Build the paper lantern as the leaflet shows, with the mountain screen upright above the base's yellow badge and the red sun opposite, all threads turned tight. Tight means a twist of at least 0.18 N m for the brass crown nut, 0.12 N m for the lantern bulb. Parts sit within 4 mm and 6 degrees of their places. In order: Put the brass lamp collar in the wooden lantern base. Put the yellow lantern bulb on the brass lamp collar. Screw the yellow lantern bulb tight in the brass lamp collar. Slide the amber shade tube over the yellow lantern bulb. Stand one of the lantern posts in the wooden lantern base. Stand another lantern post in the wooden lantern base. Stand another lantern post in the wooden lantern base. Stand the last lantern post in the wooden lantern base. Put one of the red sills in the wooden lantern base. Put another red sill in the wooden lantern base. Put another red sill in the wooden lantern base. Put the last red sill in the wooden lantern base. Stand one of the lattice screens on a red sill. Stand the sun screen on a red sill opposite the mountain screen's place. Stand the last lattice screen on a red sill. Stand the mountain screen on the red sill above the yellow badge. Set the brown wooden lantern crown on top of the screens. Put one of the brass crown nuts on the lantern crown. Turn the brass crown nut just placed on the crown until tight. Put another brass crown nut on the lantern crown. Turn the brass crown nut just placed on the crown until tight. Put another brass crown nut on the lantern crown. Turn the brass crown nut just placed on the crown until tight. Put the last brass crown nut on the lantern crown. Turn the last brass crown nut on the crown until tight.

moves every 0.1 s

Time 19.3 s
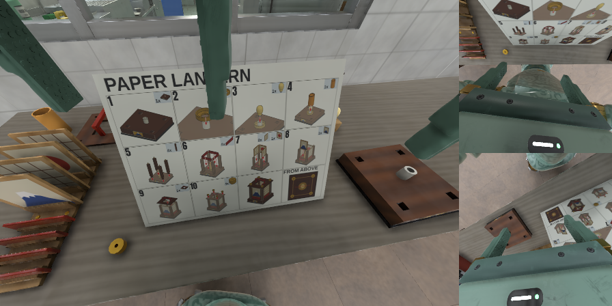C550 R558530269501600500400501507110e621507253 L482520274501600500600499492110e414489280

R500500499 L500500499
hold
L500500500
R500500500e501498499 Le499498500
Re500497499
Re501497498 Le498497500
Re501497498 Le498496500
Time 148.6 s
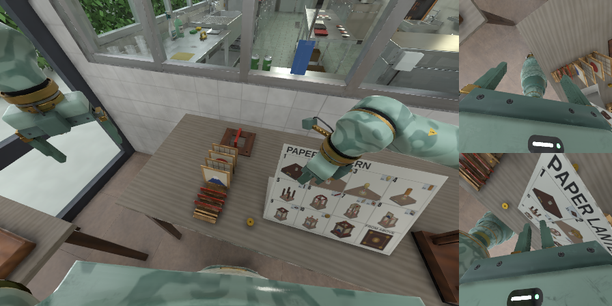C550 R548599303489599511572500570019e623550268 L414575309500600500586500550110e365532257

R448518506501490501500
R448520505500490501500
R448521504500490501500
R449521504500490500500
R449521503501490500500
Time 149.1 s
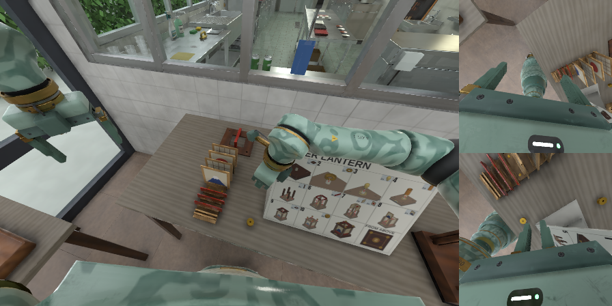C550 R520610306488599508557500582019e601558288 L414575309500600500586500550110e366532257

R449521502501490501500
R449521502500491501500
R448521502500491501500
R449521501501490500500
R449521500501490500500
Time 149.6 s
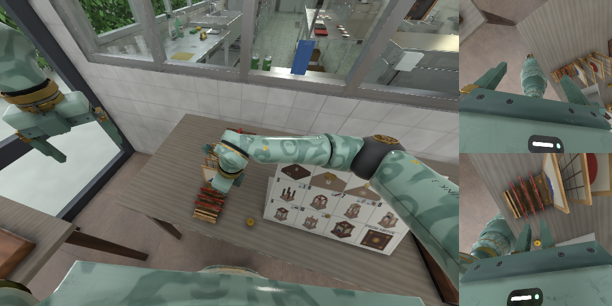C550 R492621306487599506541500591019e574565296 L414575309500600500586500550110e366532257

R449521500500490501500
R453521499500491501500
R459523499501492501500
R472524500501495501500
R486525500500497500500
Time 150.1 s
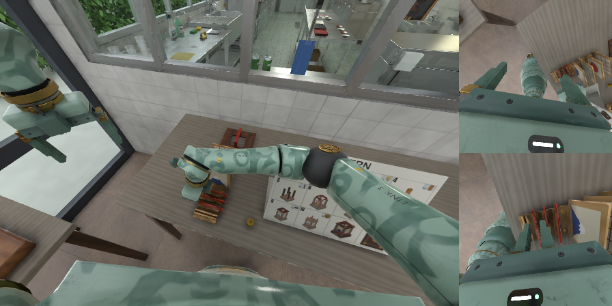C550 R471632305485599504529500596019e551570295 L414575309500600500586500550110e366532257

R496520501
R500514501
R500507500
R501504499
hold
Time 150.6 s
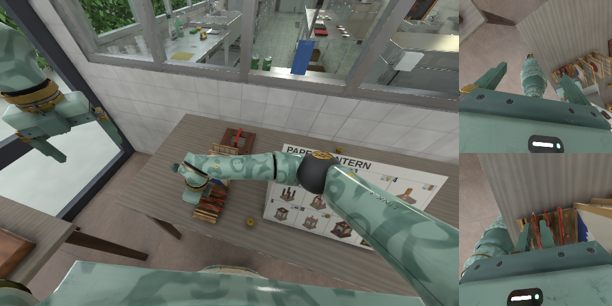C550 R470639305485599504528500596019e548574293 L414575309500600500586500550110e366532257

hold
R501507498e502509496
R502515497e502513493
R502517497e501510494
R501513499
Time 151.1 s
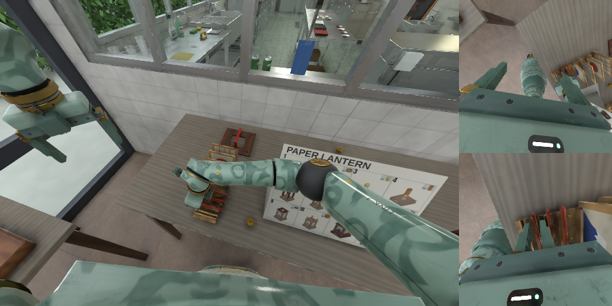C550 R470645305485599504528500596019e549578291 L414575309500600500586500550110e365532257

R501509499
R500505499
R500503500
R500502500
hold
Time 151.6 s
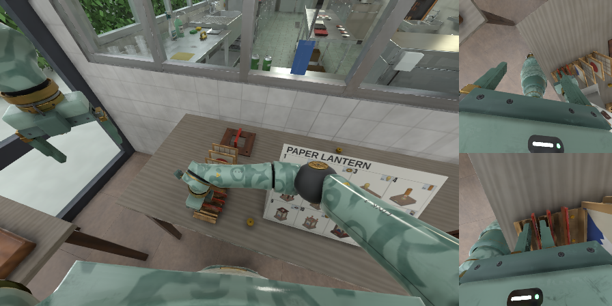C550 R470648305485599504528500596019e548579290 L414575309500600500586500550110e366532257

hold
hold
R500499499500500500481
hold
hold
R500500500
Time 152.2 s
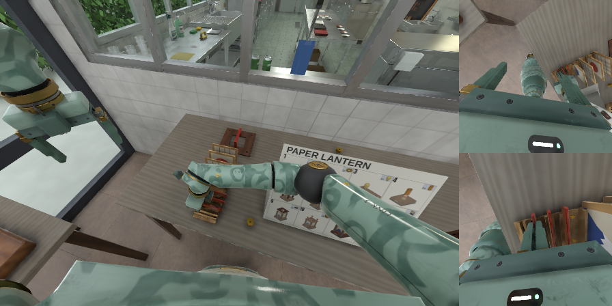C550 R470648305485599504528500596004e548579290 L414575309500600500586500550110e366532257

R501494500
R501482500
R505474499
R512471498
R524474496
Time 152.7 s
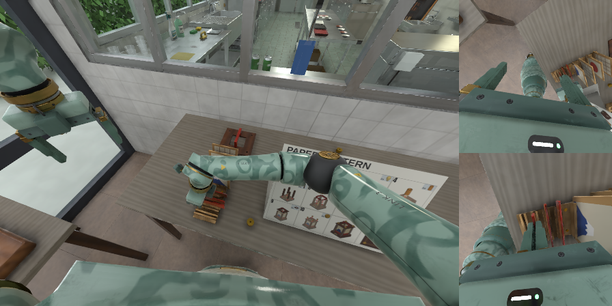C550 R474636304485599505528500596004e552574294 L414575309500600500586500550110e366532257

R539479494500500500500
R549483492
R552485492
R551486492e551492494
R551485491e551491490
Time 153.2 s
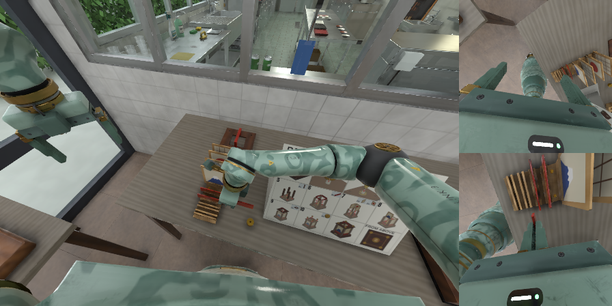C550 R500627300484599505528500596004e578568294 L414575309500600500586500550110e365532257

R552485491e551488486
R553486491
R553487491499499499500
R553487491
R552487492
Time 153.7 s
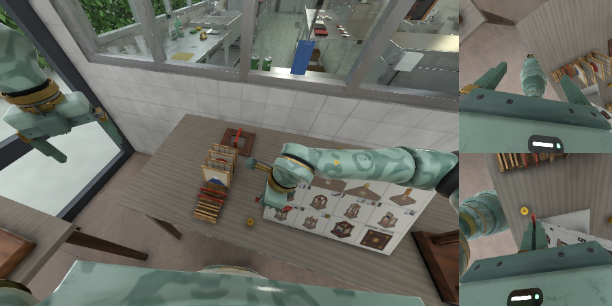C550 R528620296485599504527500596004e605561284 L414575309500600500586500550110e365532257

R552487492
R553487491
R553487491
R553487491
R553487491500499499500
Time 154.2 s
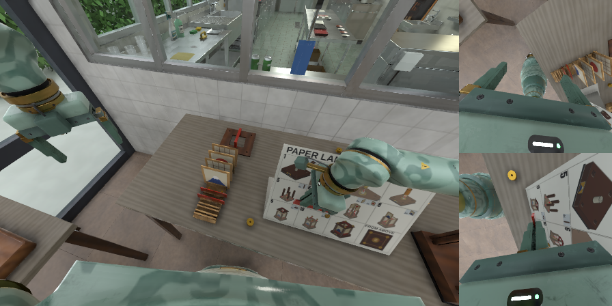C550 R554613292485599504527500596004e628551261 L414575309500600500586500550110e365532257

R553486492
R553486492
R553487491
R554487491
R554487491
